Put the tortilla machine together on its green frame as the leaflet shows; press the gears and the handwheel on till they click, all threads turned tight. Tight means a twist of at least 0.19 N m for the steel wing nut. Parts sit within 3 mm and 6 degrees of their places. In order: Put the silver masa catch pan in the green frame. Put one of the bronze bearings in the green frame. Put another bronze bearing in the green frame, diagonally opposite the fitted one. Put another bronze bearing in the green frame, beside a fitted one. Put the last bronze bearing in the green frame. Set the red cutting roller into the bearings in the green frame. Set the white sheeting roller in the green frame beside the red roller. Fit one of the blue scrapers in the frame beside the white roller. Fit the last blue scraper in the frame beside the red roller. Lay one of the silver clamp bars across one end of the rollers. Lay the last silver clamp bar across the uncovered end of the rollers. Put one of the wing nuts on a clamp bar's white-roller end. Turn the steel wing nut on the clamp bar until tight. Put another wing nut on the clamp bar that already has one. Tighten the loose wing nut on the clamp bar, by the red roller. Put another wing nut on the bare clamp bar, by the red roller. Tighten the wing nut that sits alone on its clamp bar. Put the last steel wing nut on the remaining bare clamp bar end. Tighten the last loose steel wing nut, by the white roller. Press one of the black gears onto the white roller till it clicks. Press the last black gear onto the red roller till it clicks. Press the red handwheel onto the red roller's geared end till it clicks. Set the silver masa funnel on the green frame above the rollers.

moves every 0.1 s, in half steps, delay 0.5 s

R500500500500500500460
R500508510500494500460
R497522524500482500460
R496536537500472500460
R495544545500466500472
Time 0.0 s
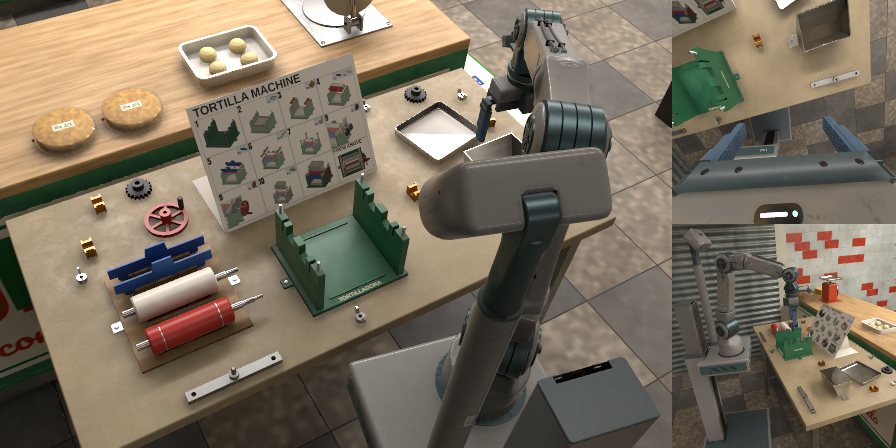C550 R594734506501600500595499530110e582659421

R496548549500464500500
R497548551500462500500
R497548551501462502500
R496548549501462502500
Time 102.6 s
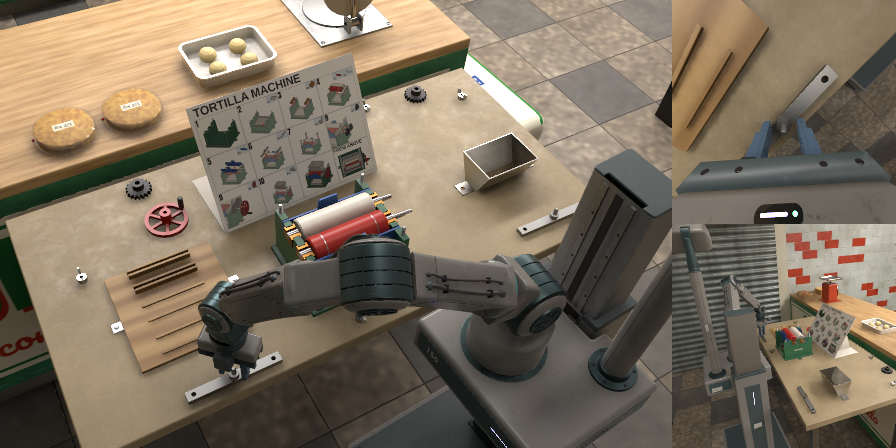C550 R463816417500600500596500473036e522697391

hold
hold
hold
hold
R500476500500498500500
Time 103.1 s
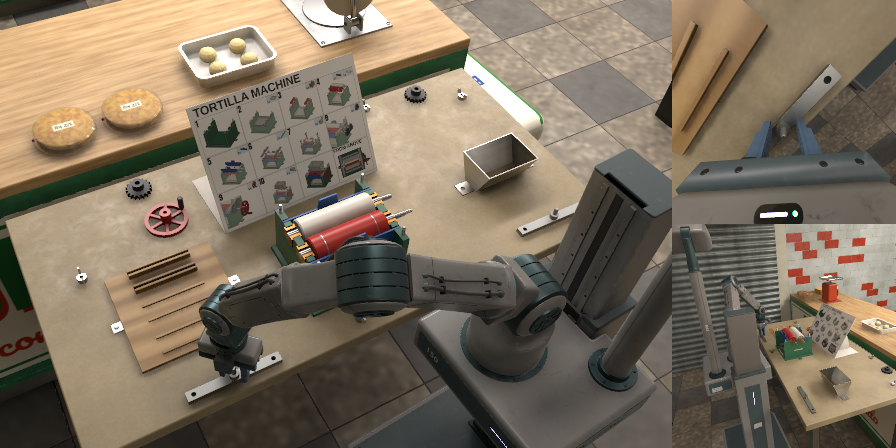C550 R463817417500600500596500473021e521698391

R500452500500492500500
R502432503500480500500
R504428509500468500500
R510432525500462500500
R519444541500462500500
R525454553500462500500
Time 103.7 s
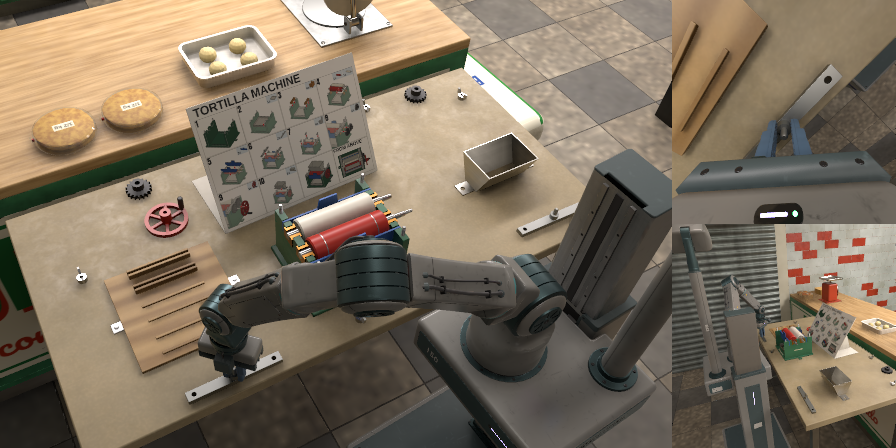C550 R463817417500600500596500473019e521697391

R527460559500460500500
R527462564500460500500
R530462567500462500500
R530464567500462500500
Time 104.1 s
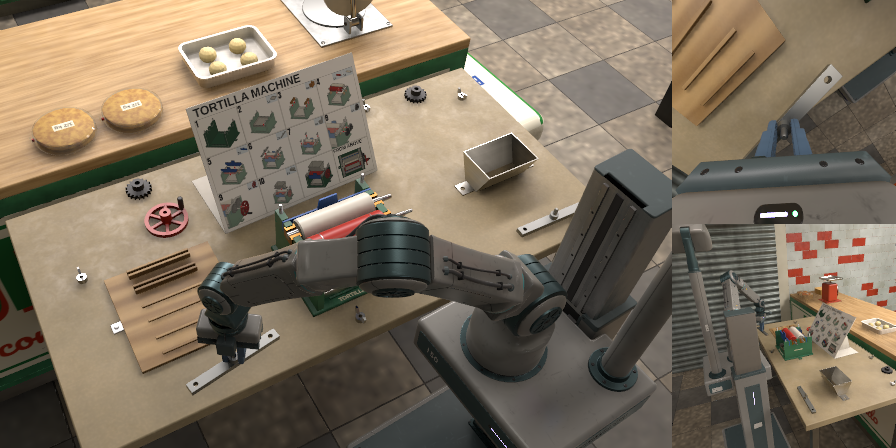C550 R464802420500600500600500494019e528688394

R530464567499462498500
R530464567500462497500
R531464569502460499500
R533464568500460500500
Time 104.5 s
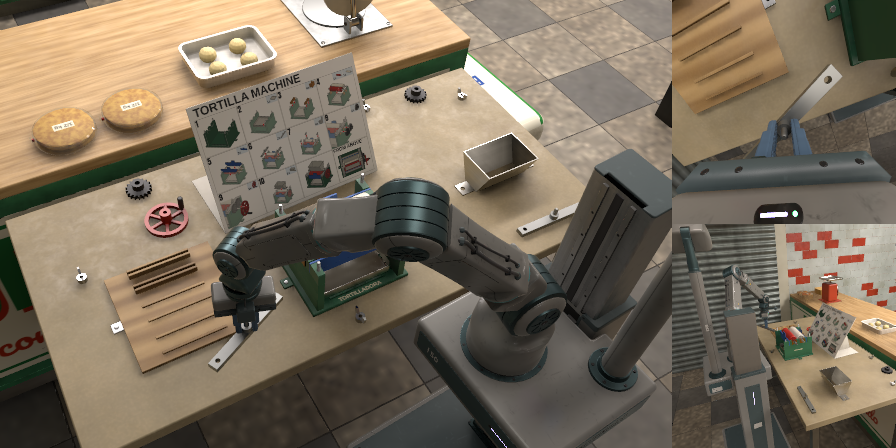C550 R470793432499600500597501523019e533680404

R531464569500462500500
R530466567500462500500
R530466567500460500500
R530466564500462500500
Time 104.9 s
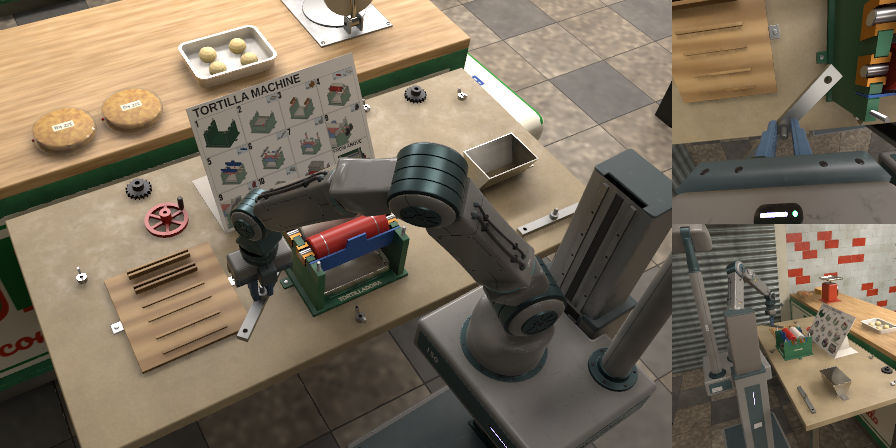C550 R477785446500600500587500549019e539674414

R529470563500462500500
R526480558500462500500
R522490553500462500500
R516506537502466499500
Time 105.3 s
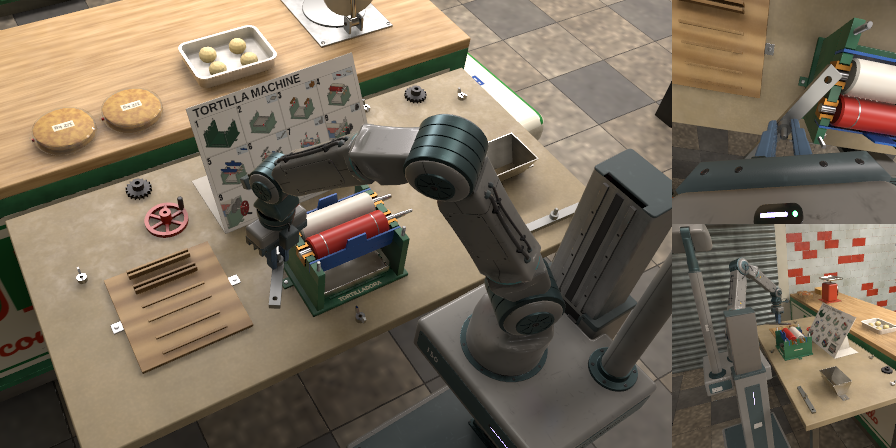C550 R484778460500600500569500572019e545669422

R509518520502474499500
R505516507500486500500
hold
hold
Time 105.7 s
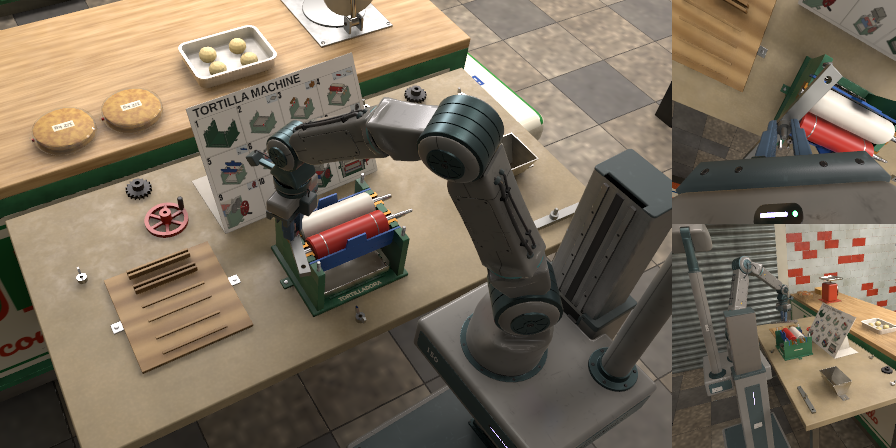C550 R490772472500600500549501587019e550667429

hold
hold
hold
R496512501500498500500
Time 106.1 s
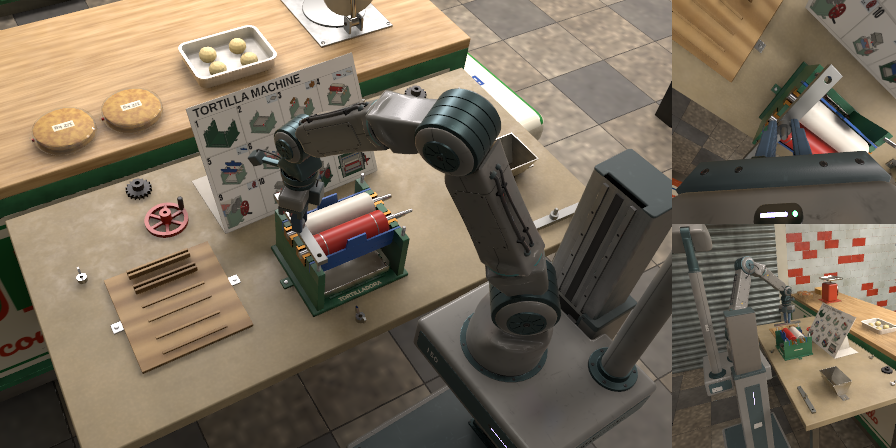C550 R493775479500600500528500596019e549667432

R493524500
R496532501
R500532500501500502500
R502532499
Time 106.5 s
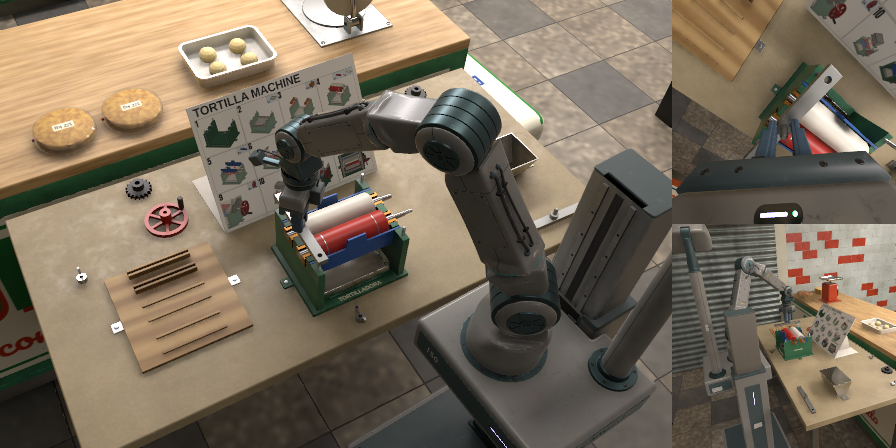C550 R493774479500600500528500596019e549667432

R500528500
hold
R500504500
hold
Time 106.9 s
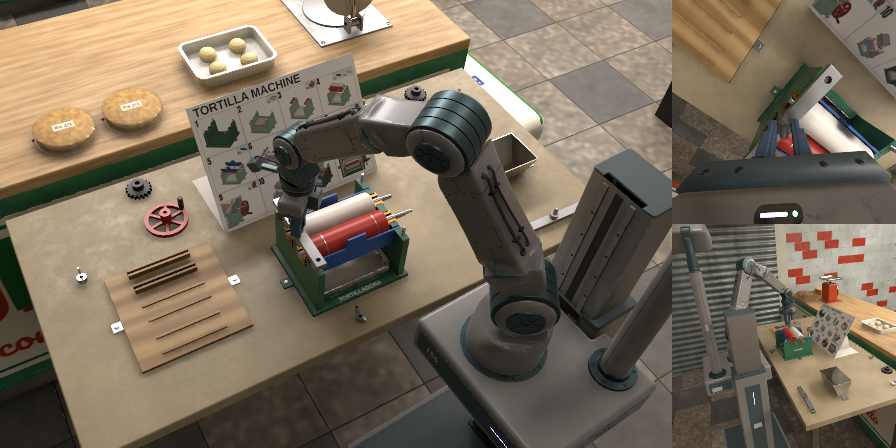C550 R493780479500600500527500596019e547669433

hold
R500502500502500499511
hold
hold
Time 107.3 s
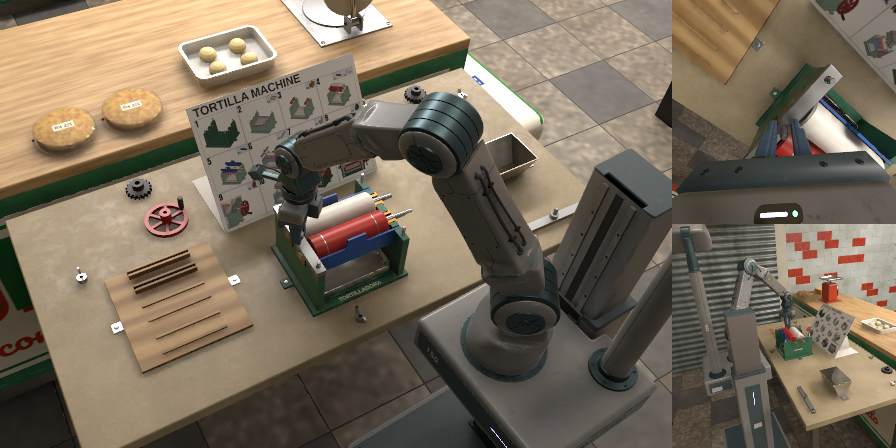C550 R493784479499600500527500596019e544671434

hold
R502482506
R502456506
R501426504
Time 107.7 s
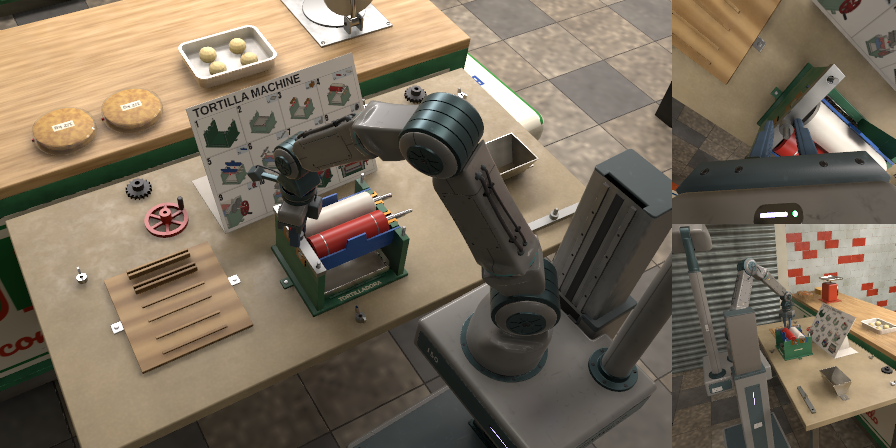C550 R492784478500600501527499596030e544671433

R499412498
R499424498
R500446500
R500472500
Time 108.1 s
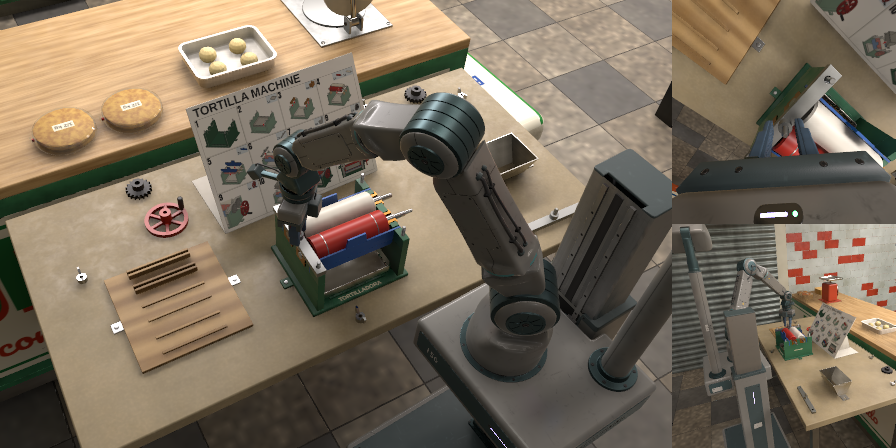C550 R492782479500600501527499596030e545670433

hold
hold
hold
B499500499
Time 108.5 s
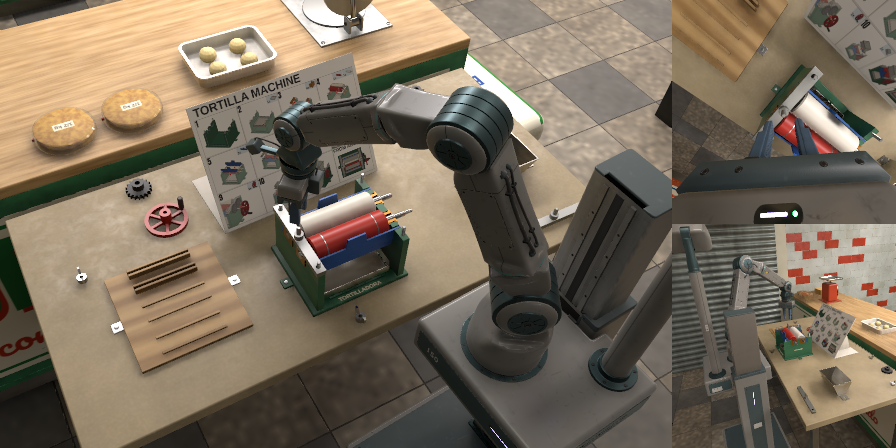C550 R493767479500600501527499596030e553666431

B492500492
B480500479
R502500503498500501500 B465501463
R506498505 B453502450
B444503441
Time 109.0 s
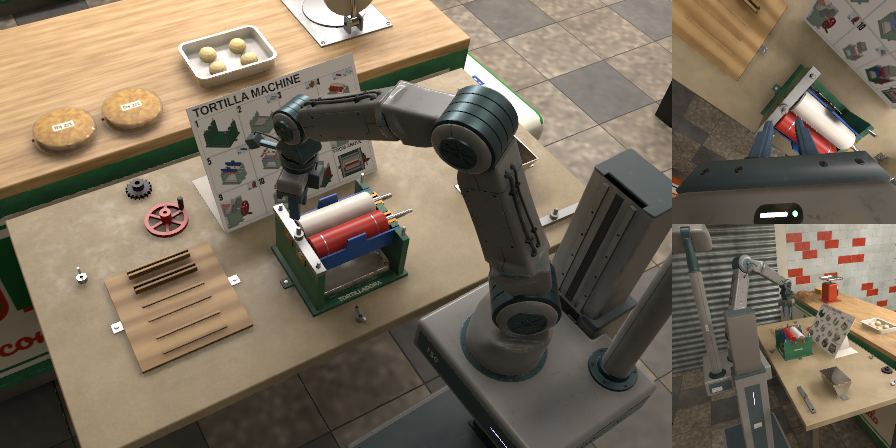C550 R493763479500600501527499596030e555665431

B439504438
R500500500 B438504437
B441503442
B449503450
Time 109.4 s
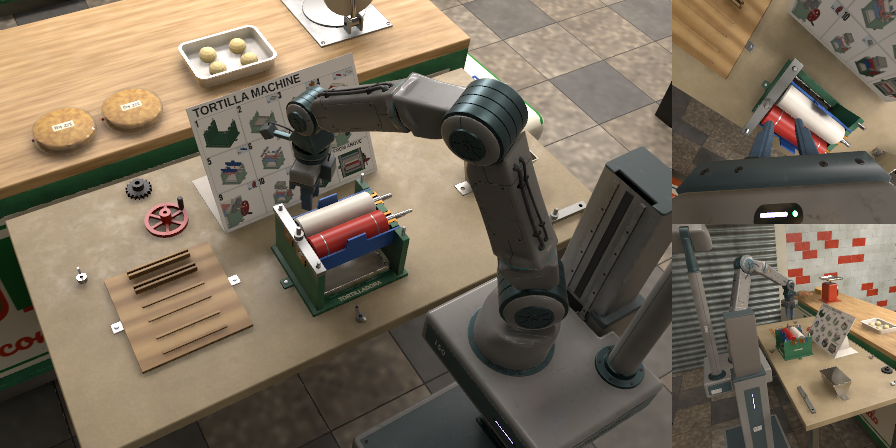C550 R501763488500600501532499595030e561665437

B460502459
B473501472
B487501489
R495500496
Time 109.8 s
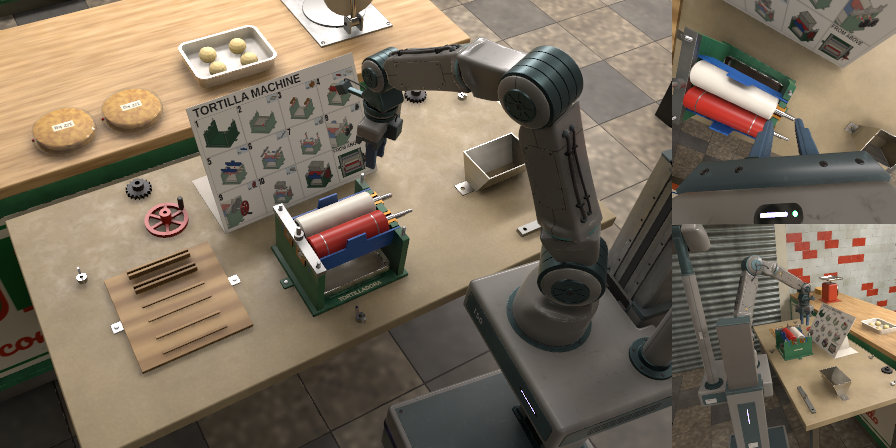C550 R536763518500600500549500587030e585665457

hold
hold
hold
hold
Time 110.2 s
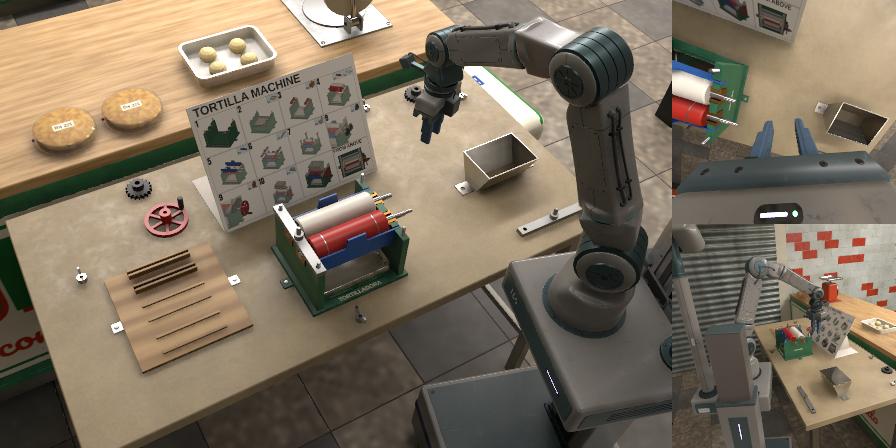C550 R564763535499600500560500580030e604665468

hold
R519508499499502498506 B500500500
R542520497498506497500
R569532498495510496500
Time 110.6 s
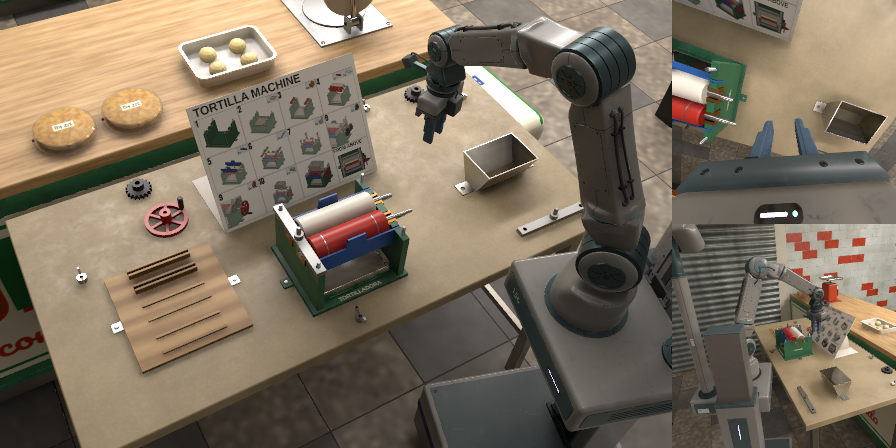C550 R564763535500600500560500580030e605665468

R588538497494514495500
R597542496494516495500
R599546494494516495500
R600546496493514493500
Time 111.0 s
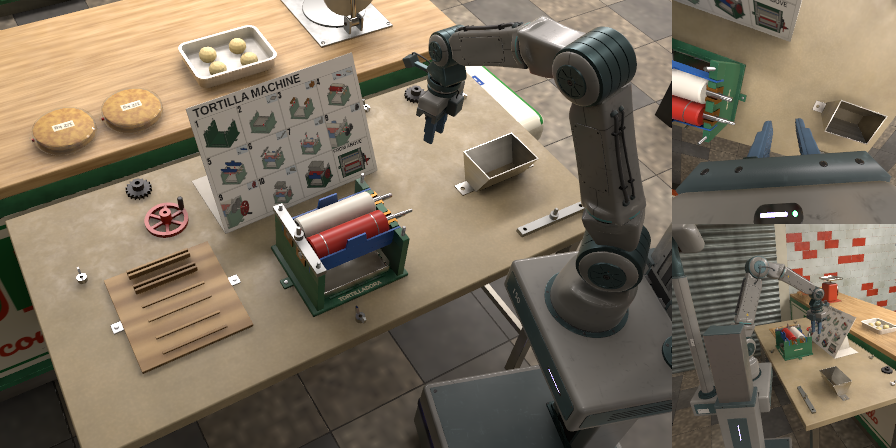C550 R564763535500600500560500580032e605665468

R600546496493514493500
R599546494493516493500
R600546496493516493500
R600544496493514493500
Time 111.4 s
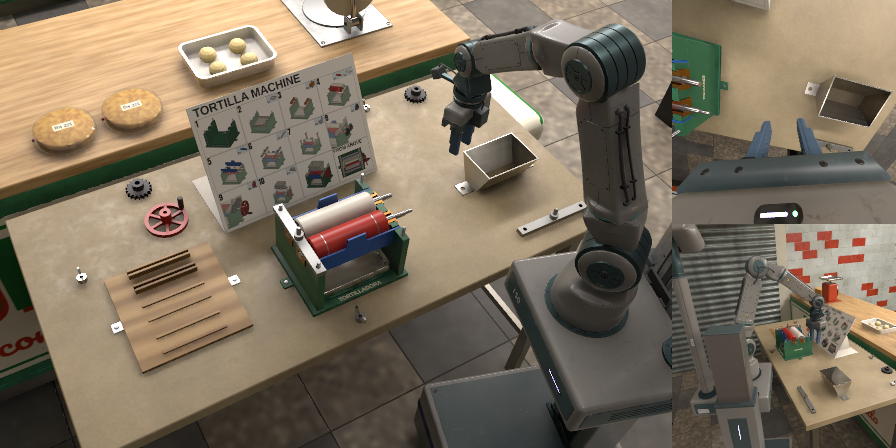C550 R582772534503600496567501574036e609664470

R600544496494514492500
R599546494494516492500
R596548494493516493500
R590552496494514495500
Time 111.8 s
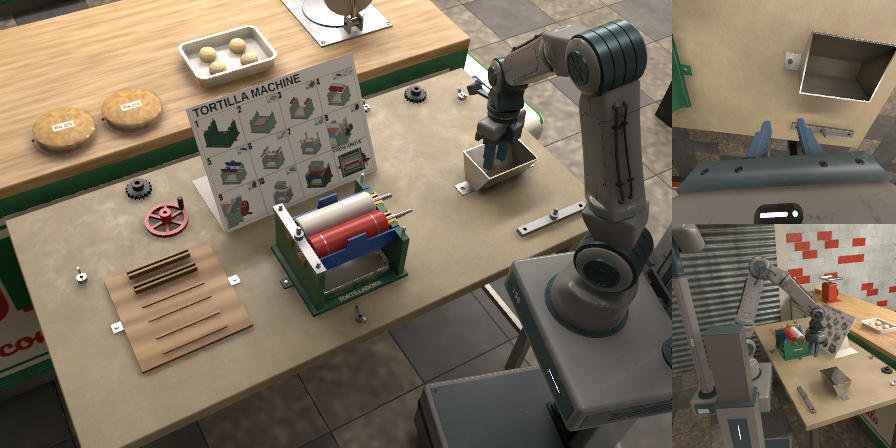C550 R601781533506599491574502567036e610665474

R580556495494514495500
R554552497495512493500
R526540499497508495500
R509522499
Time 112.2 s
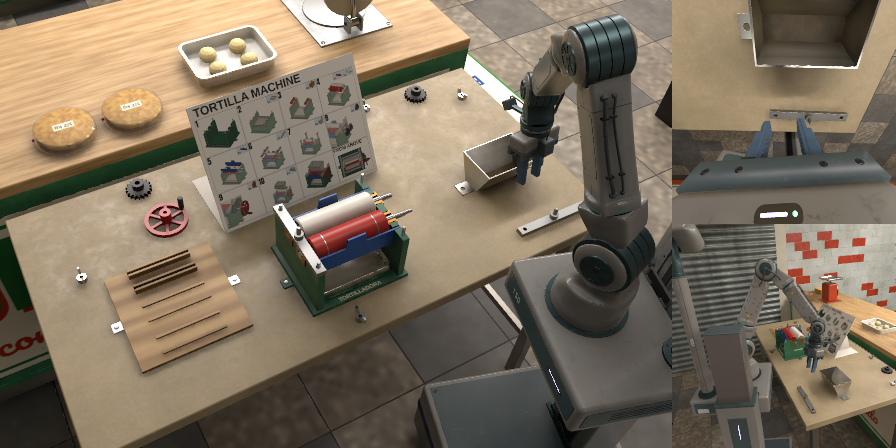C550 R624792531510598484582501557036e610668483

hold
hold
hold
hold
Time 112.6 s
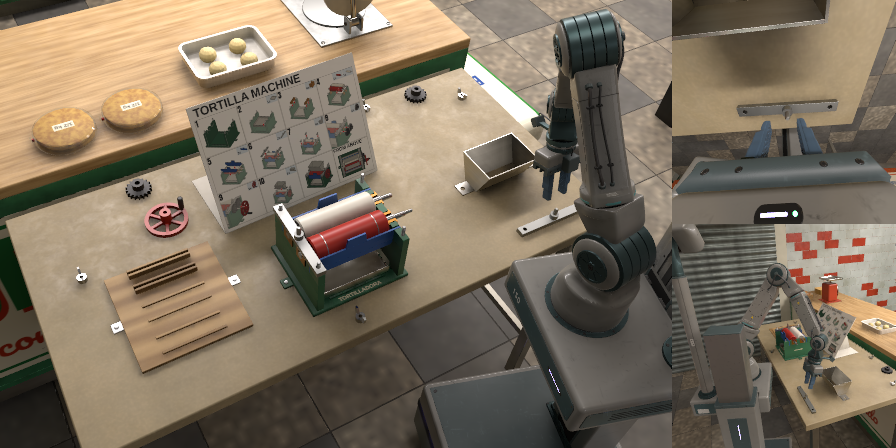C550 R641803530512597478588500548036e611675497

R500516497
R501530492
R505538489
R506538491
R504534492
